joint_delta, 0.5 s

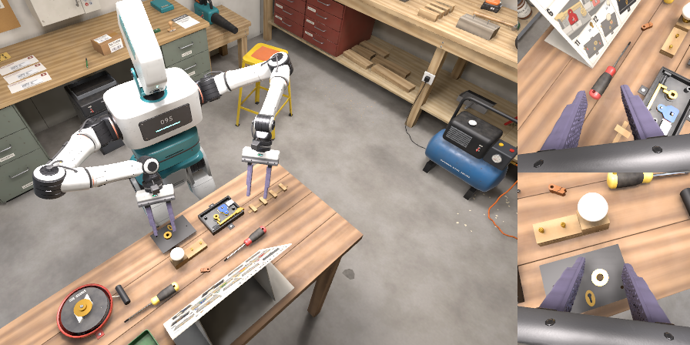R joints 112 39 -117 138 -115 83 120, 408 -183 956, 48 -16 -86, -31 -95 1, 56. L joints 127 52 -122 111 -76 46 9, 530 152 1062, 41 -40 -82, -70 -72 0, 51. Torso joints 376. Base. Camera 1171 -279 2103, -53 36 -77, 56 83 0

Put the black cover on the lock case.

R472479490484480502521500 L500500500501499499500500 B500500500
